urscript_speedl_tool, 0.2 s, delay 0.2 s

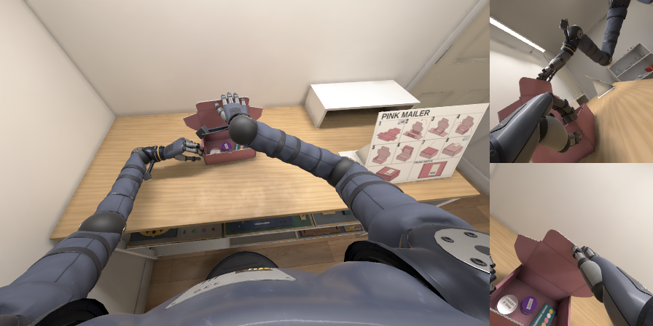R -54 410 471, -8 90 42, -17 -43 89, 32, tips 54 104 74, 26 146 92, 4 157 98, -18 148 93, -40 123 85. L -192 545 428, 77 61 16, -60 79 -11, 21, tips 15 -28 125, 23 -64 125, 6 -65 125, -10 -40 66, -21 -39 60. Base. Head -10 55. Camera 1413, 0 81 58, 100 0 0

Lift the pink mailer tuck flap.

speedl(in_tool([-0.002, -0.009, 0.042, 0.70, 0.00, 0.00]), a=5) # right
rq_move(208) # right
set_thumb([0.000, 0.000, 0.000]) # right
set_index([0.000, 0.000, 0.000]) # right
set_middle([-0.002, -0.011, 0.011]) # right
set_ring([0.002, -0.005, 0.010]) # right
set_little([0.000, 0.000, 0.000]) # right
speedl(in_tool([0.000, 0.000, 0.000, 0.00, 0.00, 0.00]), a=5) # left
rq_move(237) # left
set_thumb([0.000, 0.000, 0.000]) # left
set_index([-0.001, -0.006, 0.002]) # left
set_middle([0.003, 0.004, -0.005]) # left
set_ring([0.000, 0.000, 0.000]) # left
set_little([0.000, 0.000, 0.000]) # left
set_base([0.000, 0.000, 0.00])
set_head([0.00, 0.00])
